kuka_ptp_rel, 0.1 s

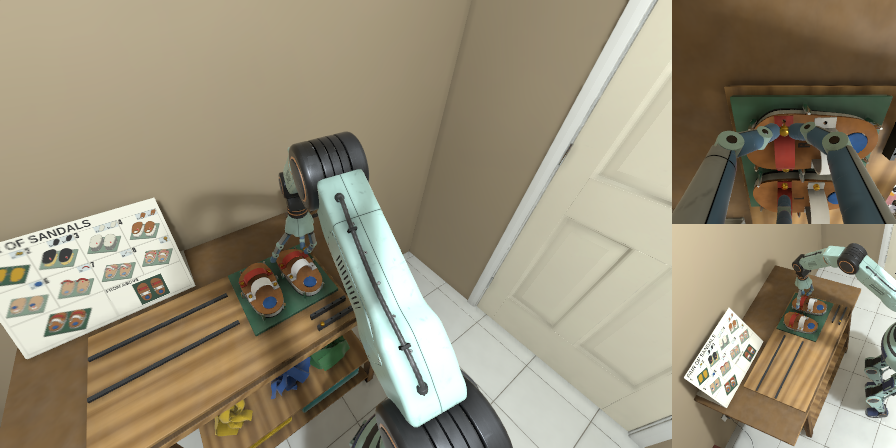R joints 30 45 78 5 51 -164, 498 -300 81, -1 0 -100, -65 76 1, 71, tips 0 -14 147, 12 7 147, -88 51 135. Torso joints 278. Base. Camera 23 143 737, 46 -61 -65, -80 -60 0

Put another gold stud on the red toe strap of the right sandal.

PTP_REL {A1 -0.05, A2 -0.04, A3 0.22, A4 -0.11, A5 -0.35, A6 -0.15}
GRIP(67.8)
